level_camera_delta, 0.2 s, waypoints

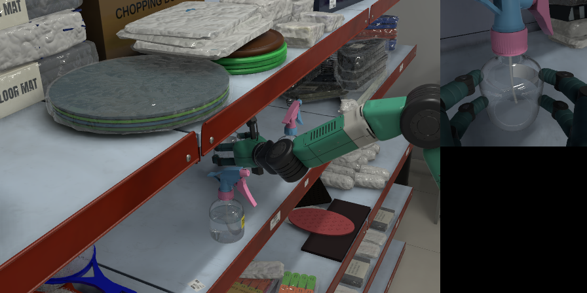R 4 605 1220, -49 26 83, 86 0 51, 63, tips 18 -42 147, 18 37 146, -18 38 146, -18 -41 146. Camera 666, -2 44 90, 100 3 0

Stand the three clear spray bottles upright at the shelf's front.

R515500470500494500485t500510499i500486497m500486498r500515498
